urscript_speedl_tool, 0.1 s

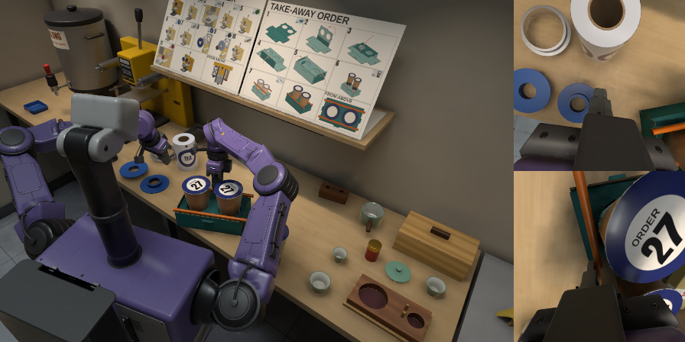R -128 787 890, -4 98 -18, -19 -19 -96, 11. L -327 763 1025, 20 93 32, 86 0 -51, 0. Base. Camera 867, 1 62 78, 100 -1 0

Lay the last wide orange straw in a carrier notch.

speedl(in_tool([0.005, -0.004, 0.023, 0.00, 0.00, 0.00]), a=5) # right
rq_move(225) # right
speedl(in_tool([0.000, 0.000, 0.000, 0.00, 0.00, 0.00]), a=5) # left
rq_move(255) # left
set_base([0.000, 0.000, 0.00])
